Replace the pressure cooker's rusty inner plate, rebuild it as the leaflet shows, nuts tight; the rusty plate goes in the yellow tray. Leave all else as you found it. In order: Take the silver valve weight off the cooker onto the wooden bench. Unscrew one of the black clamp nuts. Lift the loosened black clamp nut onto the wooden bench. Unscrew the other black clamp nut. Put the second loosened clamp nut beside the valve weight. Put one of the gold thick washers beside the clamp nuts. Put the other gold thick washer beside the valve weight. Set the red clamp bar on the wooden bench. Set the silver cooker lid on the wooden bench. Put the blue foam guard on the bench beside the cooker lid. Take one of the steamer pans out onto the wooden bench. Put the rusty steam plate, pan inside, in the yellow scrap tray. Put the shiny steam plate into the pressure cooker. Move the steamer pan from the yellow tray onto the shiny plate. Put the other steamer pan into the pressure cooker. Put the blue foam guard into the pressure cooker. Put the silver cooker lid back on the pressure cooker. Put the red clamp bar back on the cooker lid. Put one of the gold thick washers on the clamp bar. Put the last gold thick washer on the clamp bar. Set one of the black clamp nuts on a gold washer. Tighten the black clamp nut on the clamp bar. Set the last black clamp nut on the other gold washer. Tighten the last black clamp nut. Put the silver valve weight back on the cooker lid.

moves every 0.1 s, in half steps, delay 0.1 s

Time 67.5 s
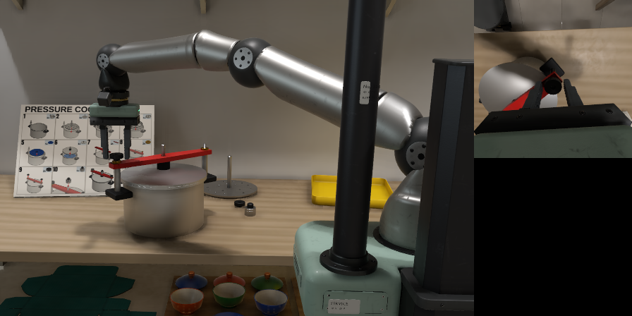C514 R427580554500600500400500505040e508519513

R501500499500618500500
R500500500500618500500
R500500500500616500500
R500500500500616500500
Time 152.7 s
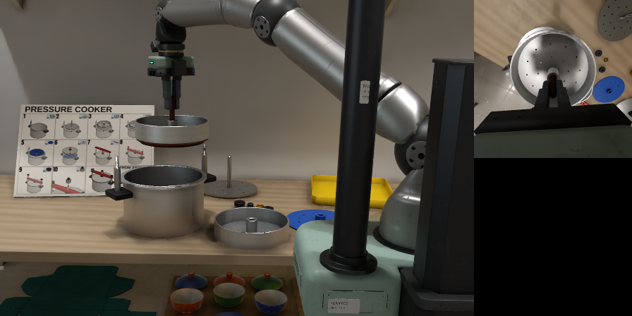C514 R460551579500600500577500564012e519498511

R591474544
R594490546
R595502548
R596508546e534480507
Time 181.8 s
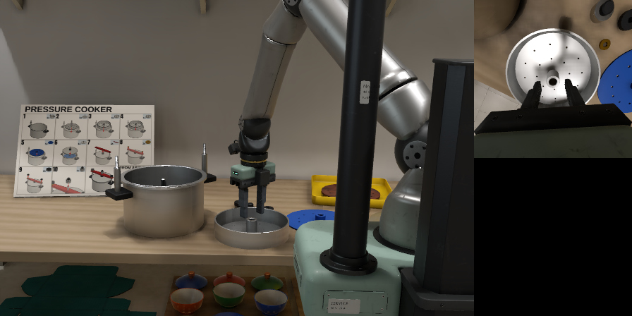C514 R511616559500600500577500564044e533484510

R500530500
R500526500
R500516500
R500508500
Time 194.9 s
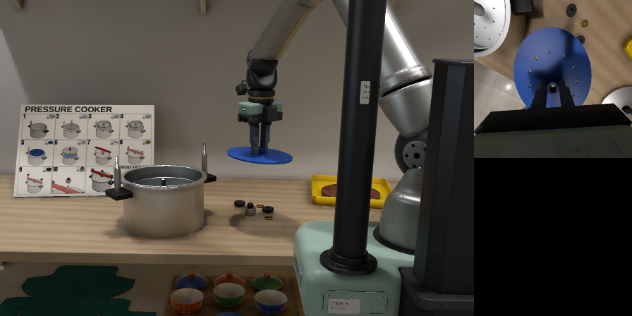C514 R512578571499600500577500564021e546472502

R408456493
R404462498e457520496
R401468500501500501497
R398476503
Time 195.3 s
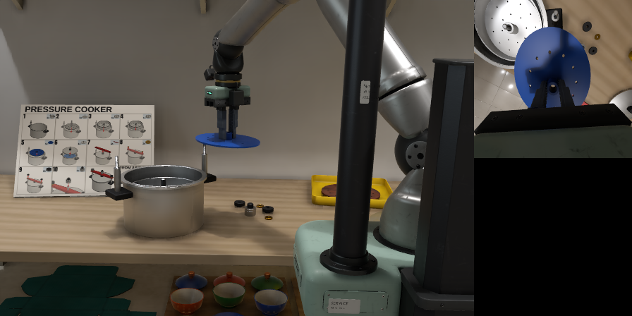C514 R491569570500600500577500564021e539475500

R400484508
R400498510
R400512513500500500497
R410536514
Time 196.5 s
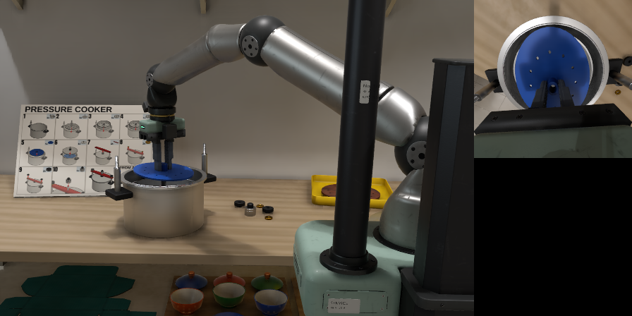C514 R452592575500600500577500564020e513508513

hold
hold
R500516500
R501530499
R503534500
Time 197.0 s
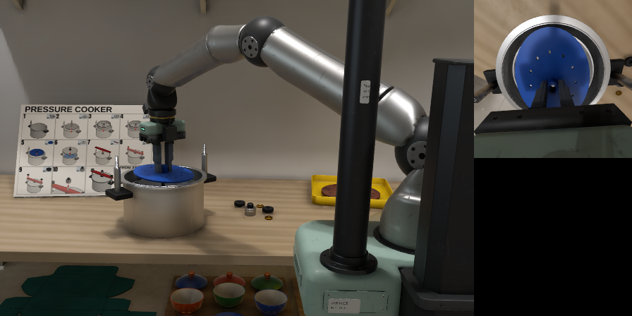C514 R453594575500600500577500564020e513509513

R500528500e491514497
R500526500
R500534500
R500530500
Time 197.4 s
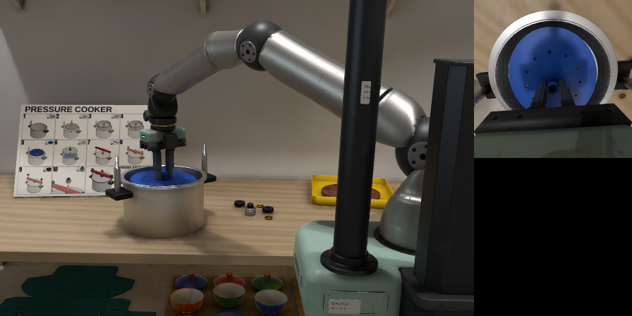C514 R453600575500600500577500564023e512511513

R500502500500500500497
hold
hold
hold
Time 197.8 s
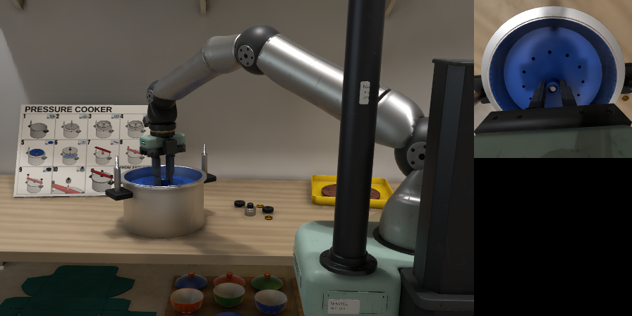C514 R453602575500600500577500564026e511513513

R500498500500500500507
hold
hold
R500500500500500500515
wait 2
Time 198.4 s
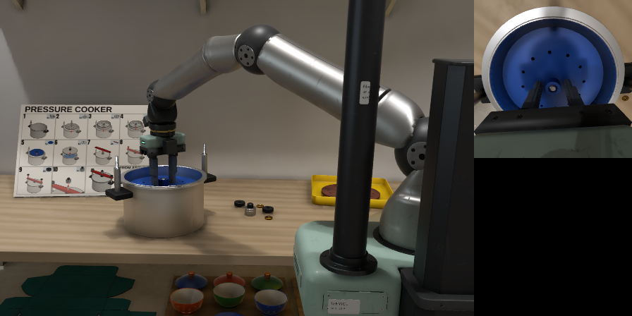C514 R453602575500600500577500564042e511512513

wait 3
R500472500
R503446500
R520442499
R541456500500500500508
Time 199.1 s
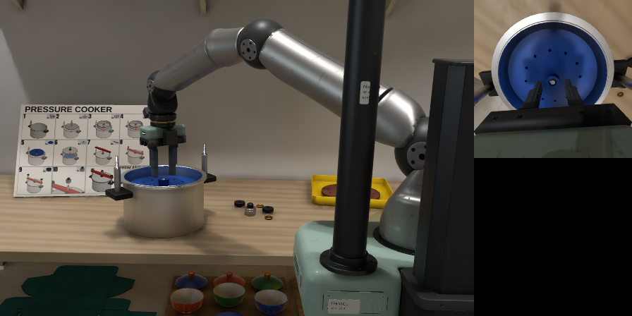C514 R453594575500600500577500564042e512510513

R571468500
R595478501
R606486501
R609494501
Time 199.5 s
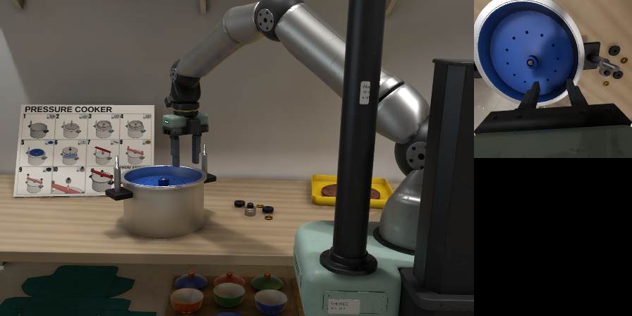C514 R470588575500600500577500564050e521496510

R609498501e548448490
R609500501e545456490
R609504501
R609504501
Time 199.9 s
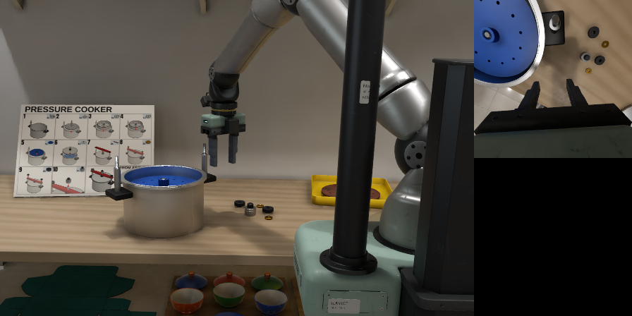C514 R494588575500600500577500564050e532484508

R608504502
R609506501
R609510501
R608510499
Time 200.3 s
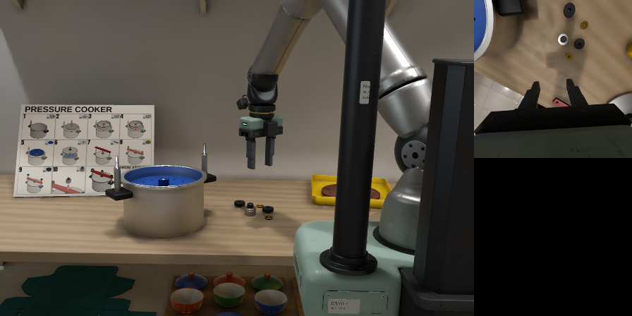C514 R519589575500600500577500564050e543477508

R606510501
R608510502e540486504
R609510501e537490507
R608510499e540492510
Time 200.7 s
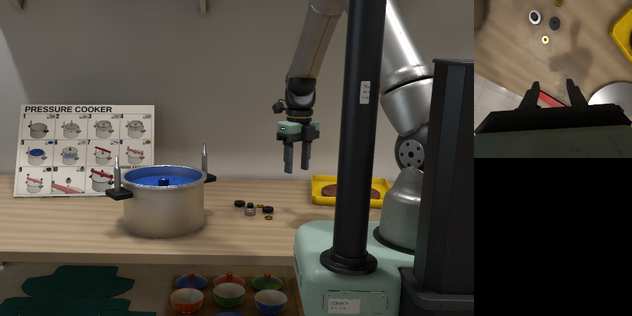C514 R542592575500600500577500564050e553473509

R609512501e541494511
R609514501
R606514501
R606514501500498500500
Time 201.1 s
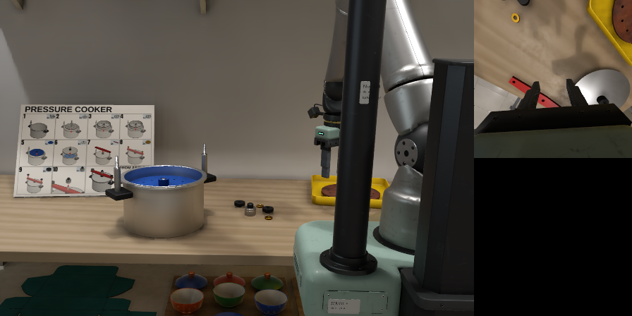C514 R566594576500600500577500564050e563471512

R608516502
R609516501
R608518499
R606518501
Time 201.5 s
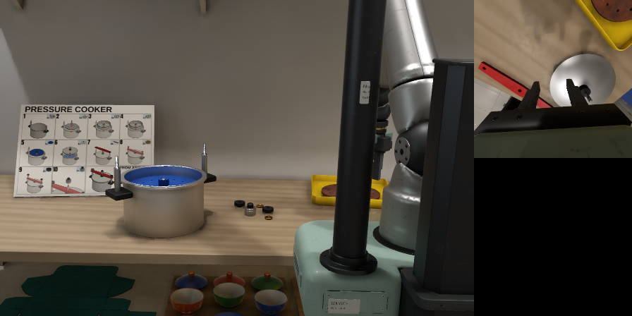C514 R590598576500600500576500565050e573472516

R606520501e543516527
R600520501
R582522500
R558520499
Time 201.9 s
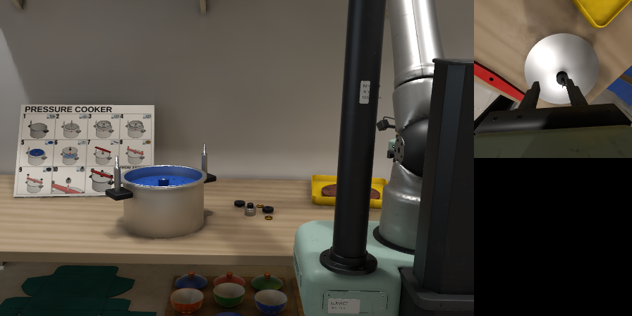C514 R613602576500600500576500565050e584476522

R528510502
R508504500
hold
hold
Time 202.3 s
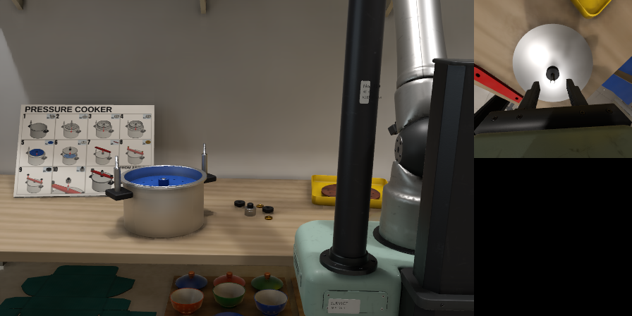C514 R619605576500600500576500565050e589478524

R500516500
R500532500
R500540500
R500540497
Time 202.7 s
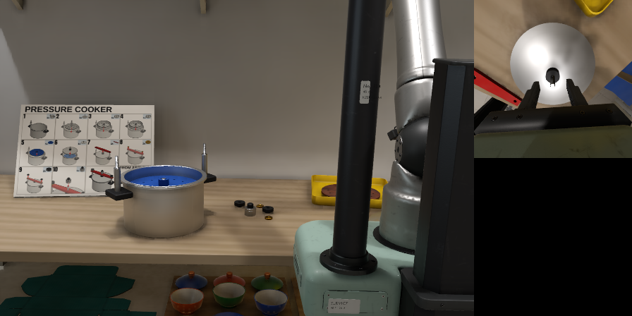C514 R618609576500600500576500565050e589480526

R501540499
R500540500
R499538501
R500534500
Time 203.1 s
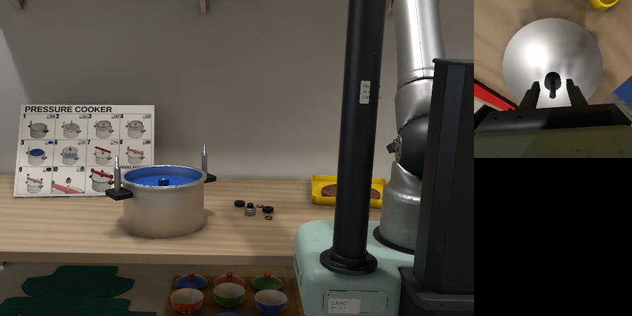C514 R618618576500600500576500564050e591484531

R500522500
R500510500
hold
hold
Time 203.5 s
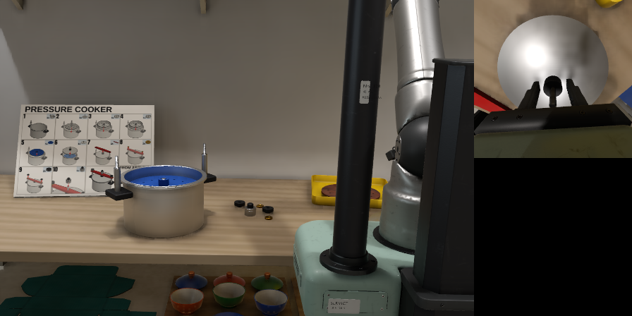C514 R618622576500600500576500565050e593487534

R500500500500500500460
R500500500500500500460
R500500500500500500467
hold
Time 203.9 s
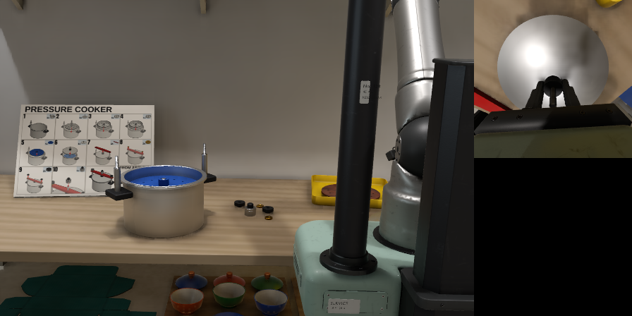C514 R618622576500600500576500565033e593487534

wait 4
R494476500
R483450501
R458430501
R432424499e439456454
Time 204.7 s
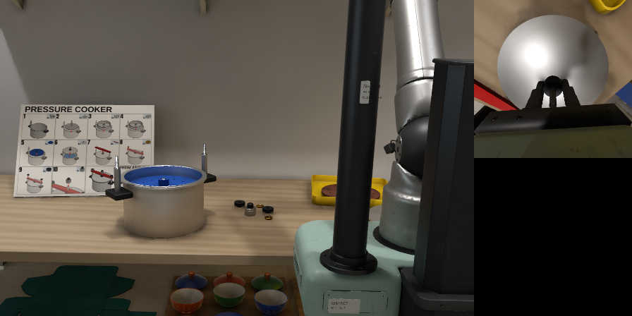C514 R616616576500600500576500564033e591484531

R414426501e435458453
R407434500e443464452
R407442500
R405444499
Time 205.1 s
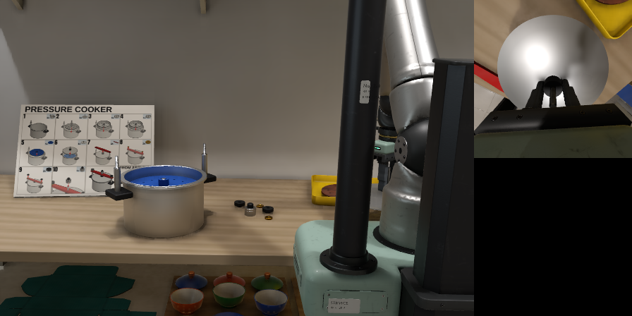C514 R597601576500600500577500564033e578475521

R402444499
R401448500
R401450500
R401452500
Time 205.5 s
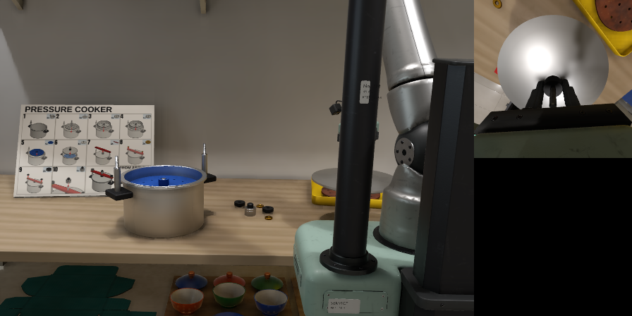C514 R575590575500600500577500564033e569470511

R401452500500500500500
R400454499
R398454501
R398456501
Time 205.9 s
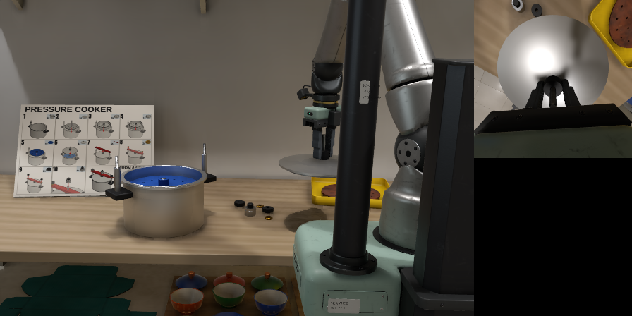C514 R553581575501600500577500564033e562468504

R398460501e466504484
R398460498
R397460499
R398462501
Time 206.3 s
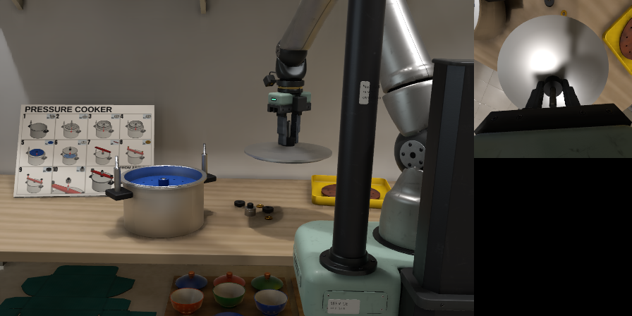C514 R530572575501600500577500564033e555468501

R397466499
R397466499
R395466501
R394470499
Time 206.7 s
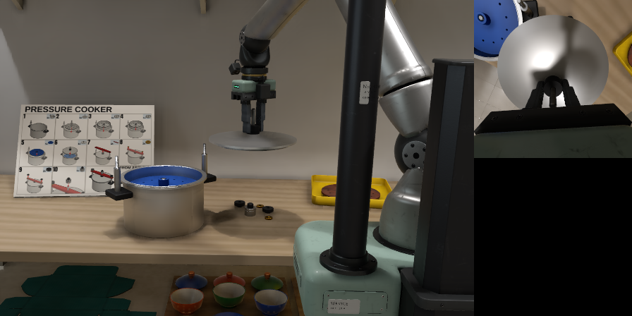C514 R507565575501600500577500564033e548471501

R392474498
R394478499501502501500e444536510
R392482501
R391488499
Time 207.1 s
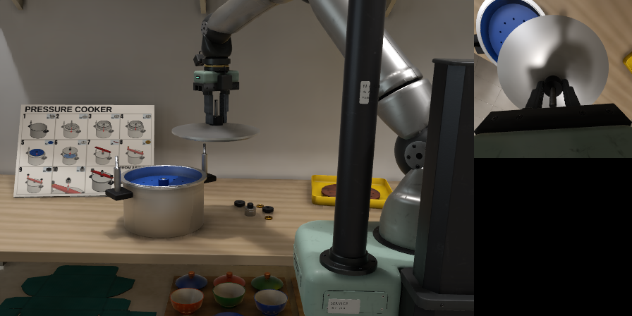C514 R484560575500600500577500563033e537478504

R394498499
R397510499
R408530499
R426554500
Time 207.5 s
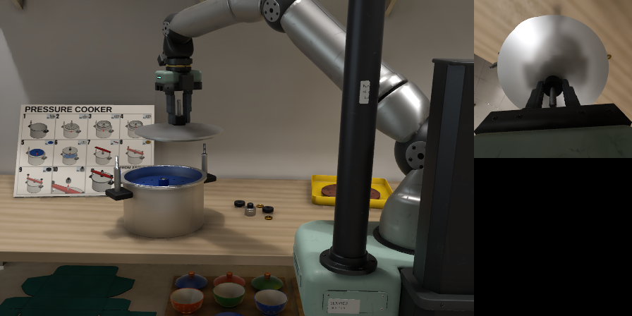C514 R461562575501600500577500563033e524492509

R458578501
R486590500
R500580500
R503558500
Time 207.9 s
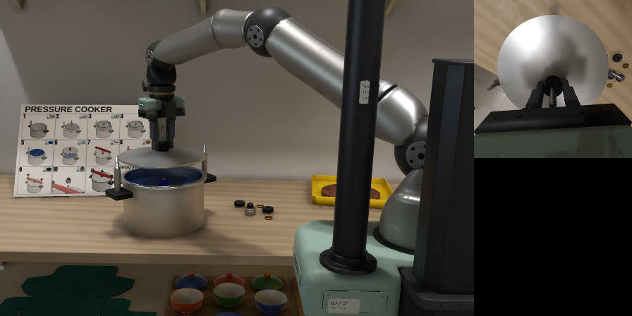C514 R452581575500600500577500563033e516504512

R503530500
hold
hold
hold
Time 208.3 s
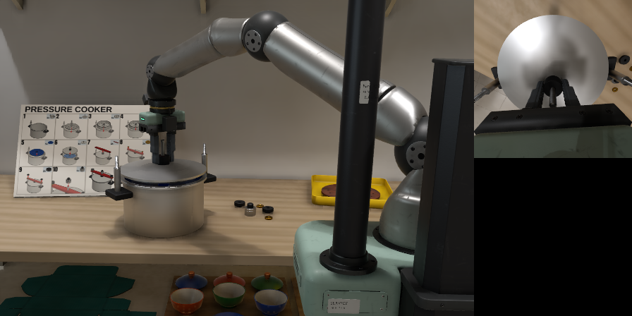C514 R452587575500600500577500563033e515506513

hold
hold
R501494501
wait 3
R501500499
R503506497
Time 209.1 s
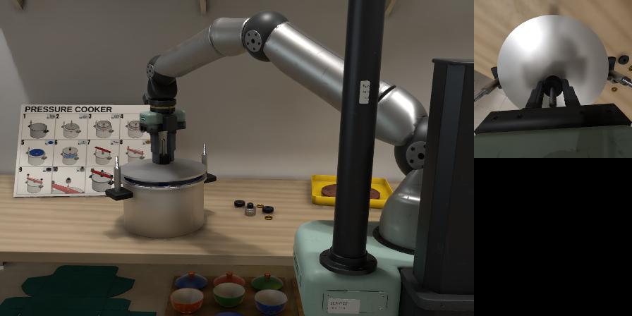C514 R453587575500600500577500563033e515506513

R501512496
R500512497
R500504500
hold
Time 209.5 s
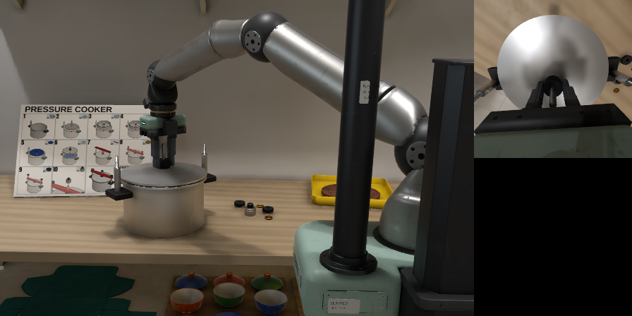C514 R453590574500600500577500564033e515506513

hold
hold
R500500500500500500517
hold
hold
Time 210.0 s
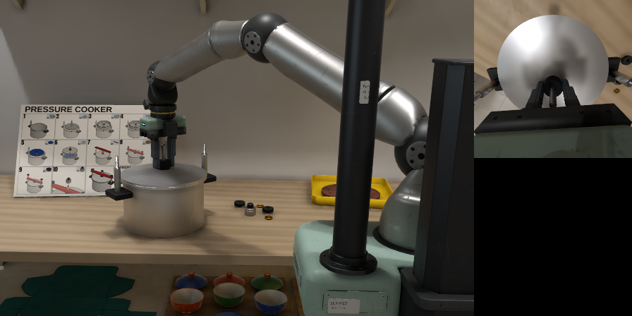C514 R453590575500600500577500564042e514507513

hold
hold
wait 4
R500502500
hold
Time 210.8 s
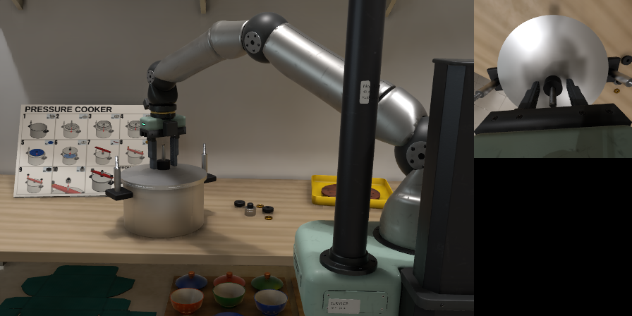C514 R453590575500600500577500563050e514507513

hold
hold
R501474499500498500500
R506448497500496500508
R525444485500490500500e518454478
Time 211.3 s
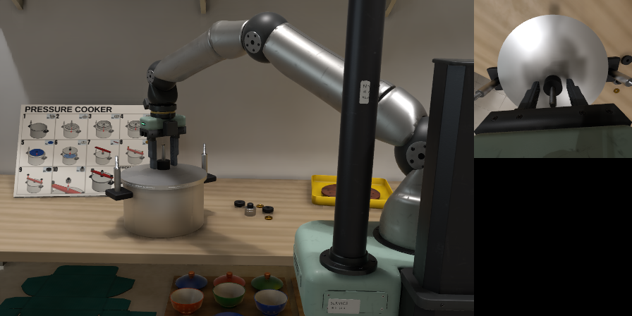C514 R453589574500600500577500564050e515506513

R547458473500486500500
R568476462500484500500
R583494455500482500500
R590508453499482499500
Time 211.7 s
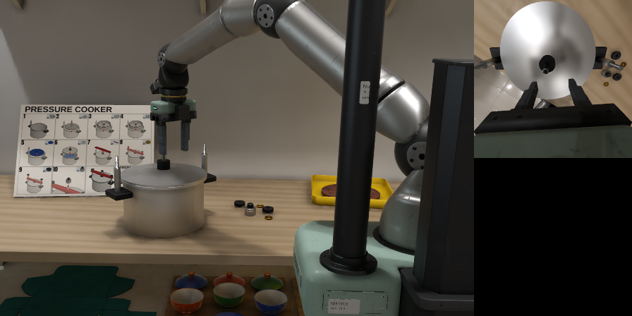C514 R462579569500600500571500571058e522492507

R592514454499482499500
R592522460499484499500
R591526462500484500500
R591530464500484500500
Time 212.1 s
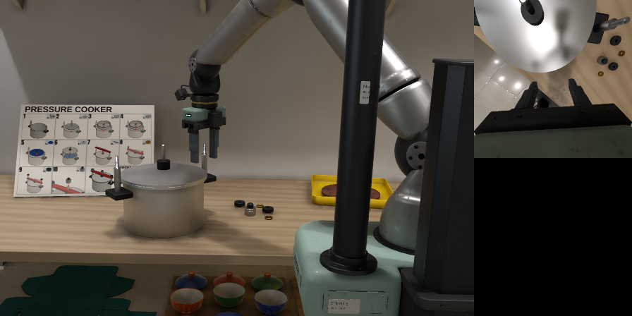C514 R483582559500600500560500580058e534478500

R592530466499486499500
R592532469499486499500e536476487
R592534471500486500500
R591536473501486499500
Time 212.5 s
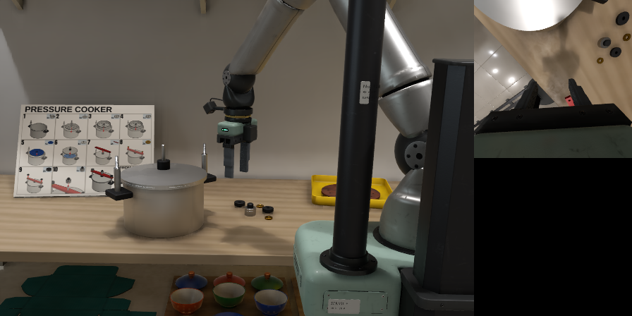C514 R503589552500600500550500586058e544471497

R593536474500486497500
R591538479499486499500
R593538480500486500500
R593540483500486500500
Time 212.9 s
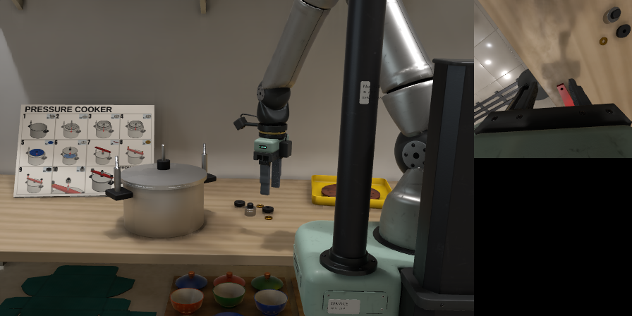C514 R523597546500600500541500591058e552468497

R593542483500486500500
R592542487500486500500
R593542488499484499500
R593544491499484499500
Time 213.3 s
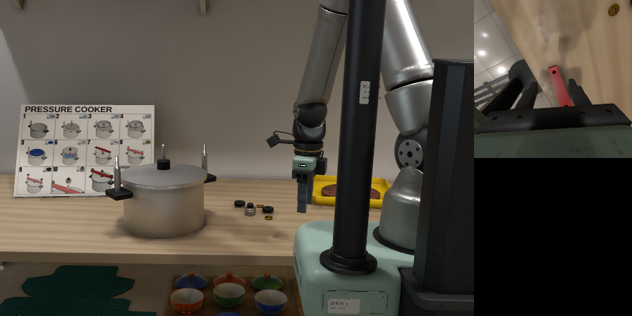C514 R544607543499600500530500595058e559468503

R592546493500484500500
R590546494500484500500
R586546496501484499500
R569540496501484499500
